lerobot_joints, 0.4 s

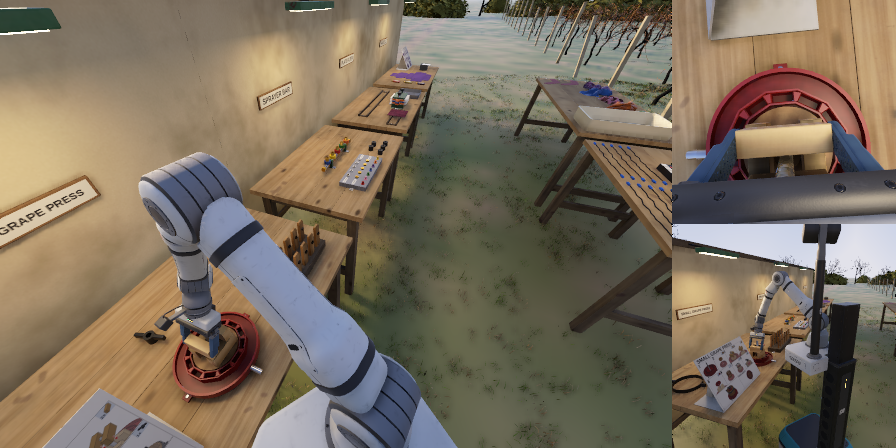R joints -26 42 112 39 36 -135, 448 283 120, -23 30 -93, 79 61 0, 87. Torso joints 605. Base. Camera -4 108 844, 64 -38 -67, -50 -86 0
{"j1.pos": -26.2, "j2.pos": 42.4, "j3.pos": 112.3, "j4.pos": 38.8, "j5.pos": 36.3, "j6.pos": -135.0, "grip.pos": 79, "t1.pos": 605.5, "forward.pos": 0.0, "left.pos": 0.0, "turn_left.pos": 0.0}

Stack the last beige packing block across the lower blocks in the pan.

{"j1.pos": -26.2, "j2.pos": 42.5, "j3.pos": 112.3, "j4.pos": 38.9, "j5.pos": 36.2, "j6.pos": -135.1, "grip.pos": 88, "t1.pos": 605.4, "forward.pos": 0.1, "left.pos": 0.0, "turn_left.pos": 0.0}
